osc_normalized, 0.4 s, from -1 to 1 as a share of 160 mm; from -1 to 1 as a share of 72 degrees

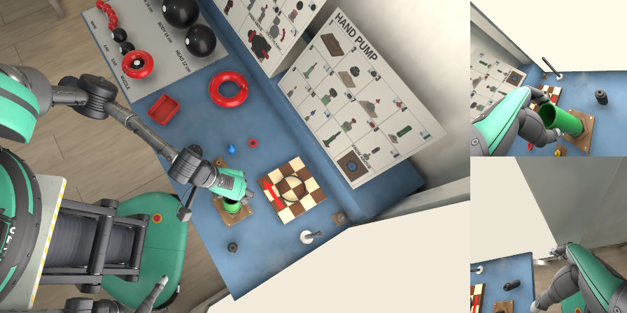R 321 -115 941, 52 55 -65, 21 -82 -53, 96, tips 15 -12 123, 21 106 124, 4 106 125, -13 107 122, -28 104 102. L 449 161 924, 0 1 -100, -100 9 0, 45, tips 15 -16 124, 23 -76 125, 6 -76 125, -10 -40 57, -22 -41 52. Camera 474 12 1759, -3 30 -95, 100 10 0

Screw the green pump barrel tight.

[0.000, 0.000, 0.000, 0.000, 0.000, 0.000, -1.00, 0.000, 0.000, 0.000, 0.000, 0.000, 0.000, 0.000, 0.000, 0.000, 0.000, 0.000, 0.000, 0.000, 0.000, 0.000, -0.008, -0.008, -0.002, 0.000, 0.006, -0.602, 0.38, -0.002, -0.020, -0.007, 0.003, 0.002, 0.000, 0.000, 0.007, 0.000, -0.005, -0.009, -0.008, -0.002, -0.005, -0.007]
